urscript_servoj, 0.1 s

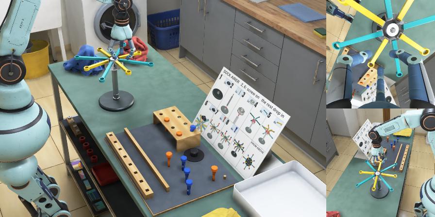R joints 4 15 101 4 61 -13, 460 -14 288, -3 7 -100, 99 12 -3, 47, tips 0 -31 147, 27 16 147, -27 15 146. Torso joints 315. Base. Camera -159 -1608 1158, 38 73 -56, 89 -46 0
servoj([0.0670, 0.2645, 1.7624, 0.0780, 1.0725, -0.2225])
rq_move(171)
set_thumb([0.000, -0.031, 0.147])
set_index([0.027, 0.016, 0.147])
set_middle([-0.027, 0.015, 0.146])
set_torso([0.315])
set_base([0.000, 0.000, 0.0000])

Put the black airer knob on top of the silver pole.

servoj([0.0716, 0.2657, 1.7617, 0.0801, 1.0730, -0.2284])
set_thumb([0.000, -0.032, 0.147])
set_base([0.000, -0.002, 0.0000])
